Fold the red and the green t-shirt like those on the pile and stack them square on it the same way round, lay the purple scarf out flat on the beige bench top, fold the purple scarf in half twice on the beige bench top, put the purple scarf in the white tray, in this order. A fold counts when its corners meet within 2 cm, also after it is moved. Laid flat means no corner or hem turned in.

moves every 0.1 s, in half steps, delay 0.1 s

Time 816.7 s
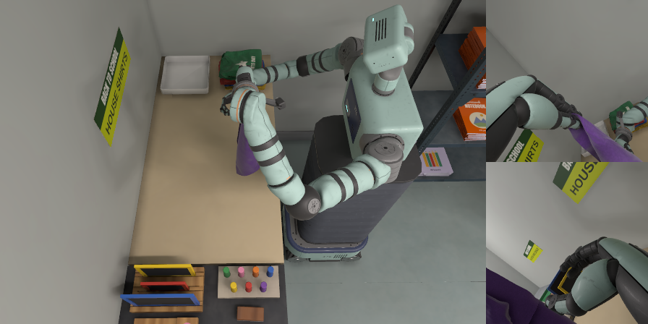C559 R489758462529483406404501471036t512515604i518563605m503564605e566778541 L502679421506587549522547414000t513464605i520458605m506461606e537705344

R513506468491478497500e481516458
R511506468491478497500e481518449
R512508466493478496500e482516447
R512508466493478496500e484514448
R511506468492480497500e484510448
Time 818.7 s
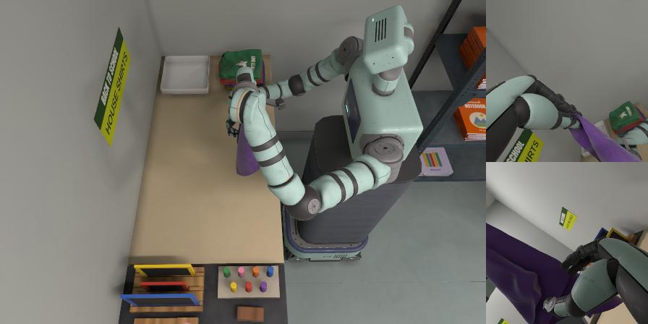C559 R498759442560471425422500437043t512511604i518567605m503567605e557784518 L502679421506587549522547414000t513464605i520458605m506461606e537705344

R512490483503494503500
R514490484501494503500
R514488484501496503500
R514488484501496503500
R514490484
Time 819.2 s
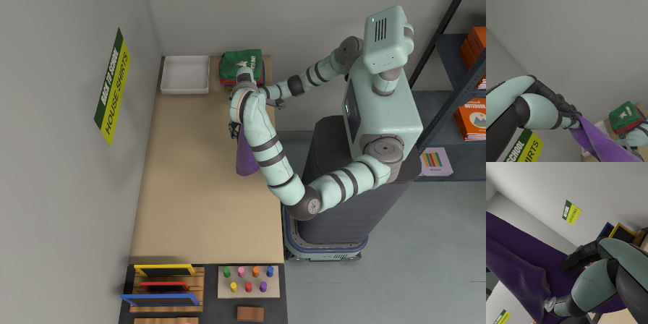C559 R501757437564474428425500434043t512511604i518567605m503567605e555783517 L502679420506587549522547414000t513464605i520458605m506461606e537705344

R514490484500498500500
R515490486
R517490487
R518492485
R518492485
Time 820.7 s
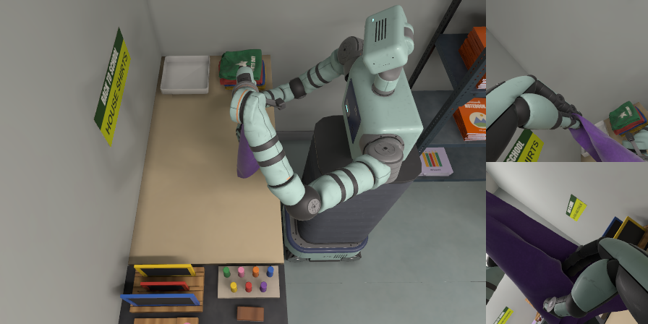C559 R508754430565474428426500433043t512511604i518567605m503567605e557785515 L502679420506587549521547414000t513464605i520458605m506461606e537705344

hold
hold
hold
hold
hold
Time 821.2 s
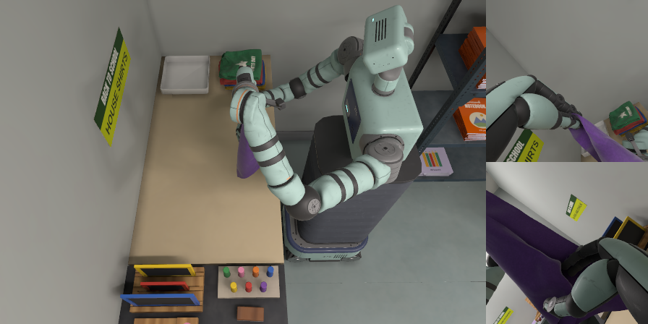C559 R508754430565474428426500433043t512511604i518567605m503567605e557785515 L502679420506587549522547414000t513464605i520458605m506461606e537705344

hold
Rt500502500i500499500m500499500
Rt500506500i500495500m500495500
R504496501
Rt500505500i500495500m500495500
Rt500504500i500495500m500495500
Rt500504500i500495500m500495500
Ri500495500m500495500
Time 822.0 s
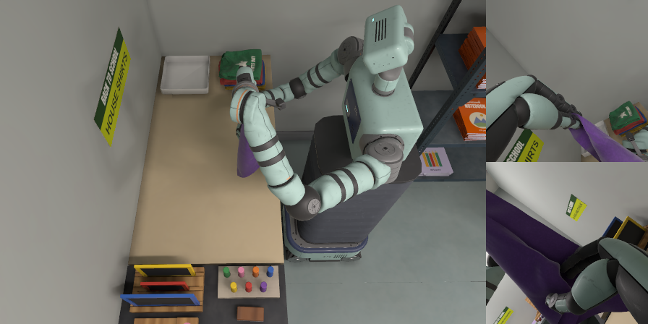C559 R508754430565474428426500433031t512517604i518561605m503562605e557785515 L502679420506587549522547414000t513464605i520458605m506461606e537705344

Rt500504500i500495500m500495500
Rt500504500i500495500m500495500
Rt500504500i500495500m500495500
Rt500504500i500494500m500495500
Rt500504500i500494500m500495500
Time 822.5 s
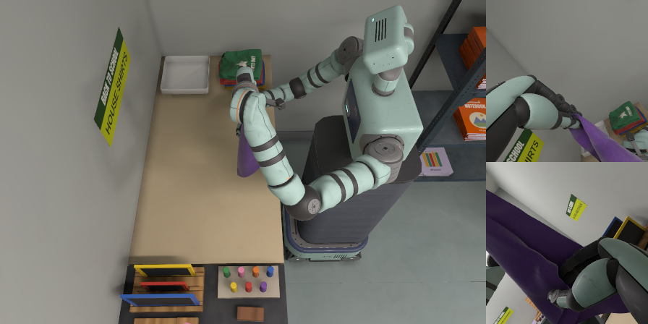C559 R508754430565474428426500433019t513522604i518554605m503554605e557785515 L502679420506587549522547414000t513464605i520458605m506461606e537705344

Rt500504500i500494500m500495500
Rt500504500i500494500m500495500
Rt500504500i500494500m500495500
Rt500505500i500494499m500495500
Rt500505500i500493498m500495500
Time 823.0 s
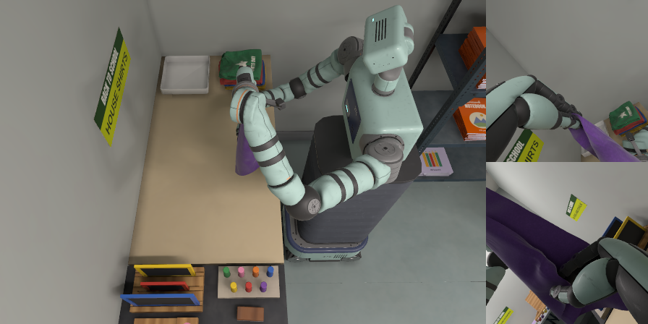C559 R508754430565474428426500433006t513528604i518546606m503547605e557785515 L502679420506587549522547414000t513464605i520458605m506461606e537705344

Rt500505500i500494498m500495500
Rt500505500m500495500
Rt500507500m500495500
Rt500508500
Rt501509497m501497498
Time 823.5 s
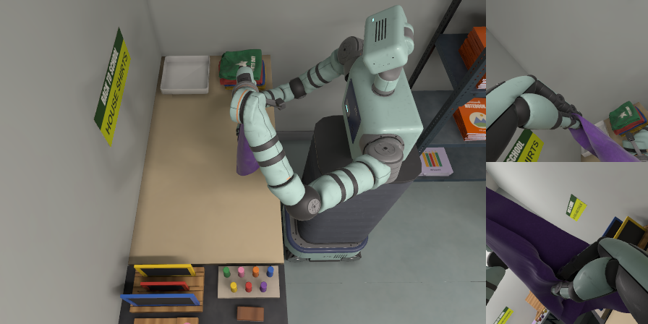C559 R508754430565474428426500433000t512531606i518542605m503540606e557785515 L502679420506587549521547414000t513464605i520458605m506461606e537705344

Rt502518493i498490496m501493496
Rt503527489i497484493m501491495
Ri497484492m501490495
hold
Rt503527489
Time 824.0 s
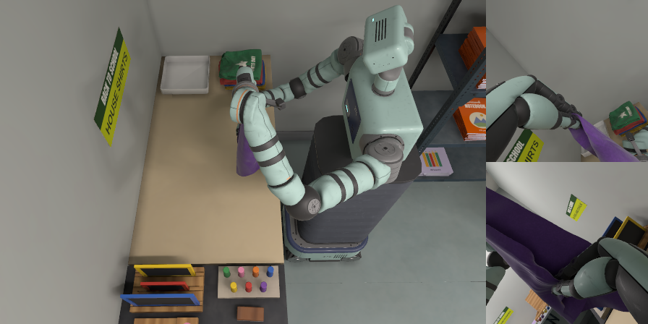C559 R508754430565474428426500433000t512532606i518540605m503540606e557785515 L502679420506587549521547414000t513464605i520458605m506461606e537705344

R503496499
R504496499
hold
hold
R503496499
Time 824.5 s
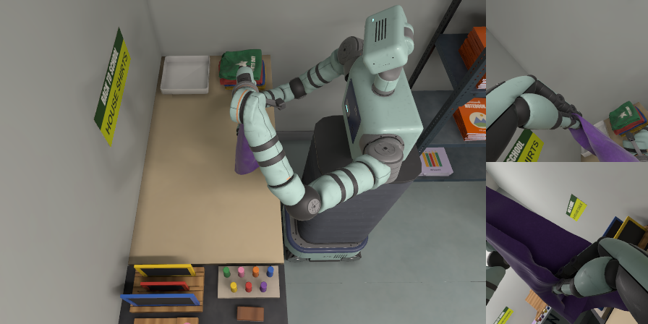C559 R508754430565474428426500433000t512533606i519541605m504540606e557785515 L502679420506587549521547414000t513464605i520458605m506461606e537705344

hold
R504496499
hold
hold
hold
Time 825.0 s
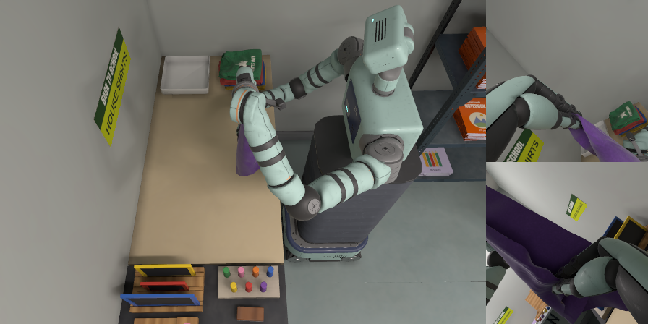C559 R508754429565474428426500433000t512533606i519541605m504540606e557785515 L502679420506587549522547414000t513464605i520458605m506461606e537705344

hold
hold
hold
hold
hold
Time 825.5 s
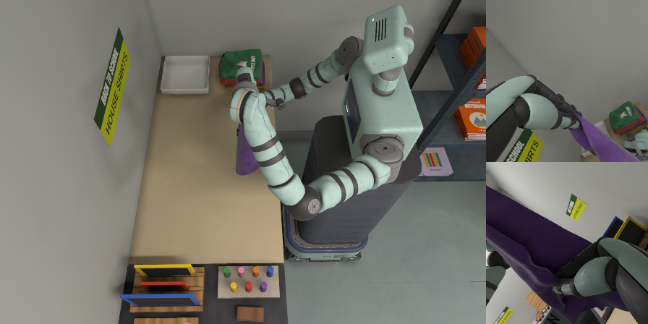C559 R508754429565474428426500433000t512533606i519541605m504540606e557785515 L502679420506587549522547414000t513464605i520458605m506461606e537705344

hold
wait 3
R504494508504504501500
R505490516505508504500
R506486525506510506500
R507482530508512507500
